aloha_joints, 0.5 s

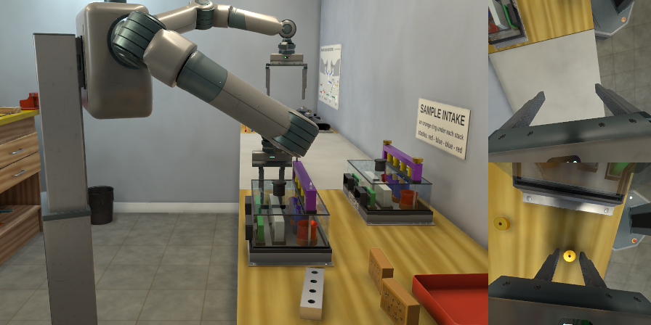R joints 56 24 -83 102 58 -89 10, 519 -59 16, 0 0 -100, -92 40 0, 50. L joints 111 28 -123 67 116 -78 93, 750 276 327, 0 0 -100, -89 46 0, 128. Torso joints 863. Base. Camera -164 -1388 483, 39 89 -22, 92 -40 0
[1.941, 0.492, -2.142, 1.162, 2.029, -1.360, 1.624, 1.00, 0.983, 0.411, -1.447, 1.781, 1.021, -1.560, 0.179, 0.39, 0.863, 0.000, 0.000, 0.000]

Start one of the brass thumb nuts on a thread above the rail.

[1.941, 0.492, -2.142, 1.162, 2.029, -1.360, 1.624, 1.00, 0.985, 0.407, -1.453, 1.779, 1.014, -1.564, 0.183, 0.00, 0.863, 0.000, 0.000, 0.000]
